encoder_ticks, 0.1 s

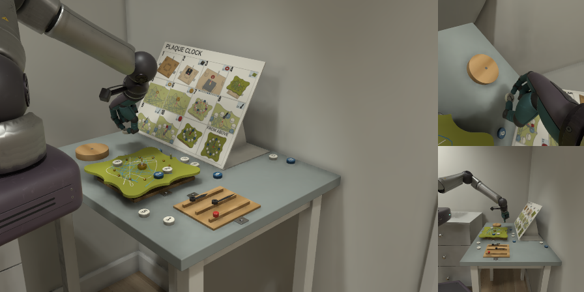R joints -54 69 -54 88 -71 -64 51, 576 279 59, 21 -2 -98, 12 99 1, 9, tips 18 30 107, 18 62 108, 7 44 64, -10 41 57, -21 41 52. Torso joints 713. Base. Camera -263 -646 507, 75 55 -37, 59 -81 2
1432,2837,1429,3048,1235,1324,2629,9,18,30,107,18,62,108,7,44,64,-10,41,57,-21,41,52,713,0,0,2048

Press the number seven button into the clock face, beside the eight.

1411,2802,1417,3190,1243,1261,2499,0,19,42,101,20,48,100,7,44,63,-10,42,57,-21,41,52,713,0,0,2048
